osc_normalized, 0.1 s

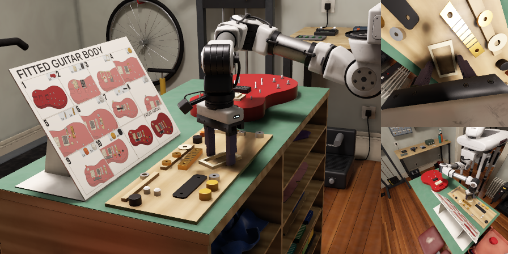R 508 350 903, 0 0 -100, 91 -42 0, 60. Base. Camera 70 1304 1335, 45 -83 -32, -89 -46 -5

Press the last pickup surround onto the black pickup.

[0.000, 0.000, 0.000, 0.000, 0.000, 0.000, 0.28, 0.000, 0.000, 0.000]
